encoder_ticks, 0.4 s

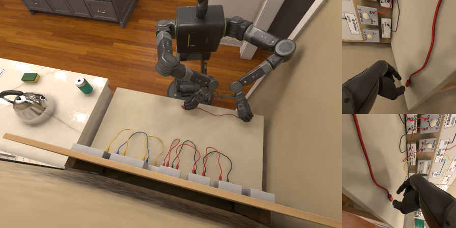R joints 107 0 -121 95 69 -111 94, 464 -96 34, -14 -71 -69, 96 -26 8, 9, tips 15 30 124, 16 64 126, 6 43 74, -9 40 66, -22 39 59. L joints 108 43 -124 111 27 -79 59, 566 294 35, 23 68 -69, -96 25 -7, 8, tips 15 -30 124, 15 -64 126, 6 -43 74, -9 -40 66, -21 -39 59. Torso joints 220. Base. Camera 962 -155 1013, -41 -3 -91, 1 100 -4
3267,2044,677,3133,2835,786,3117,9,15,30,124,16,64,126,6,43,74,-9,40,66,-22,39,59,3275,2534,635,3308,2358,1151,2719,8,15,-30,124,15,-64,126,6,-43,74,-9,-40,66,-21,-39,59,220,0,0,2048

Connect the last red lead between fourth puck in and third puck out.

3204,2011,663,3072,2800,737,3084,9,16,30,125,15,64,126,6,43,73,-9,40,66,-22,39,59,3212,2499,638,3288,2291,1084,2733,8,15,-30,124,15,-63,126,6,-43,74,-10,-40,65,-21,-39,59,220,0,0,2048
